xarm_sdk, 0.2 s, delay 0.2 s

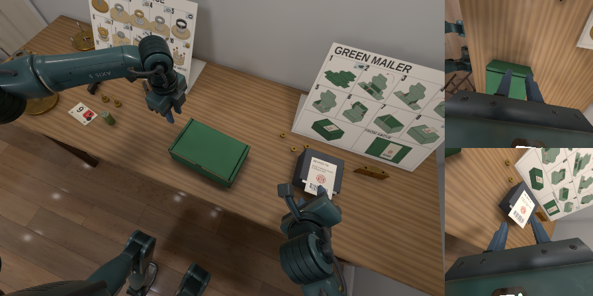R 516 -314 153, 74 -13 -67, 59 -36 72, 47. L 569 120 136, 0 1 -100, 100 -2 0, 28. Base. Camera 315 -157 648, 39 17 -90, 46 -89 3
right.set_servo_cartesian([515.7, -313.8, 153.3, 132.8, -11.2, 70.1])
right.set_gripper_position(367)
left.set_servo_cartesian([569.0, 119.8, 136.3, -179.9, -0.3, 89.1])
left.set_gripper_position(218)
base.move(0.0, 0.0, 0.0)

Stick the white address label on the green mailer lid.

right.set_servo_cartesian([510.2, -355.8, 130.5, 118.6, -1.3, 93.7])
left.set_servo_cartesian([568.8, 119.6, 136.6, -180.0, -0.3, 89.2])
base.move(0.1, 0.0, 0.0)
